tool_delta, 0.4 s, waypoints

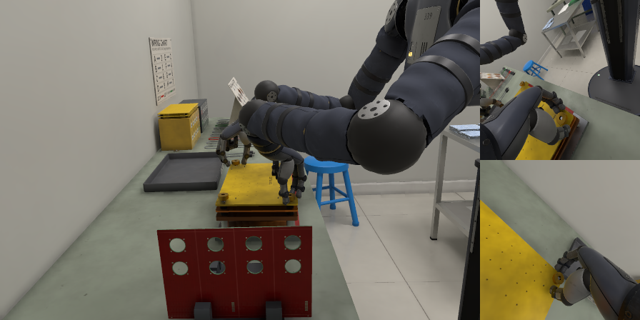R -31 339 1116, 1 100 1, -100 1 -7, 32, tips 15 22 124, 24 69 125, 6 70 125, -10 41 60, -22 41 54. L 99 339 826, 0 100 -1, -58 -1 -82, 30, tips 15 -24 124, 24 -69 126, 6 -69 125, -10 -41 60, -22 -39 55. Base. Camera 448, -1 29 96, 100 5 0

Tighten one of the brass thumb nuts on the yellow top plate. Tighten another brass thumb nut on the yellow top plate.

R498501500499500402499t500501500i500500500m500501499r500499506l500499504 L500500500501500402501t500500500i500500499m501499500r500501505l500499503 B500500500
